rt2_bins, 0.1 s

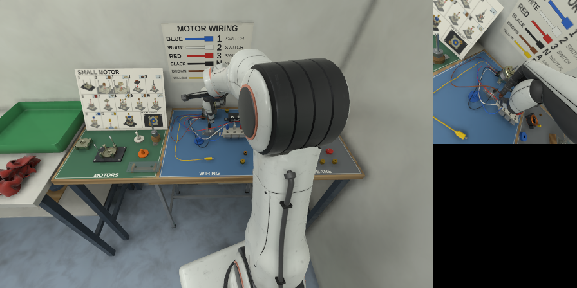R 678 -87 150, 1 -6 -100, 99 -16 2, 0, tips 19 53 176, 24 80 178, 10 64 89, -14 61 80, -31 60 72. Base. Camera 17 129 717, 64 -24 -73, -35 -94 0

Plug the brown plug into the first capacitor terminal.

0 135 120 128 136 127 129 255 128 128 128 128 128 128 128 128 128 128 128 128 128 128 128 128 128 128
